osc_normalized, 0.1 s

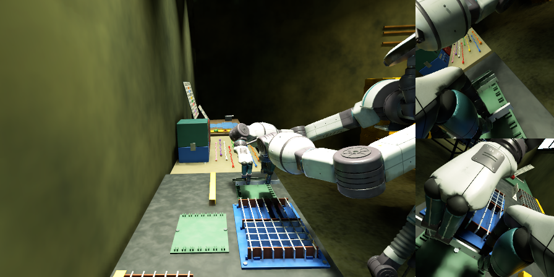R 731 -164 85, 0 7 -100, 0 100 7, 0, tips 21 50 153, 25 68 154, 9 54 80. L 631 -163 86, 1 -8 -100, 0 100 -8, 0, tips 22 -49 152, 25 -66 154, 9 -55 80. Base. Camera 869 1078 558, 3 -98 -20, -100 -3 -4

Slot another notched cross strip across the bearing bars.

[-0.004, 0.150, 0.000, 0.000, 0.000, 0.000, 1.00, 0.000, 0.000, 0.000, 0.000, 0.000, 0.000, 0.000, 0.000, 0.000, -0.001, 0.149, 0.002, 0.000, 0.000, 0.000, 1.00, 0.000, 0.000, 0.000, 0.000, 0.000, 0.000, 0.000, 0.000, 0.000, 0.000, 0.000, 0.000]
